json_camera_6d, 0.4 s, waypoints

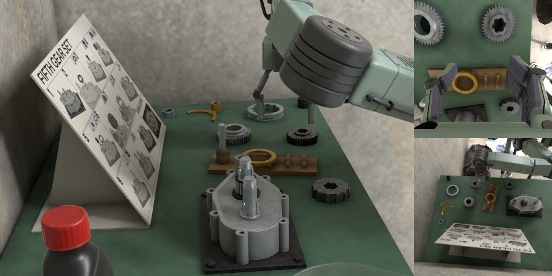R 153 -48 1230, 5 92 39, 98 2 -18, 84. Base. Camera 527, -5 -92 -39
{"arm": {"position": [0.153, -0.048, 1.230], "rotation": [0.175, -0.387, 0.905, 0.983, 0.024, -0.180], "gripper": 0.084}, "base": [0.000, 0.000, 0.000]}

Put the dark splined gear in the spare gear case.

{"arm": {"position": [0.192, -0.052, 1.286], "rotation": [0.224, -0.392, 0.892, 0.973, 0.045, -0.224], "gripper": 0.084}, "base": [0.000, 0.000, 0.000]}
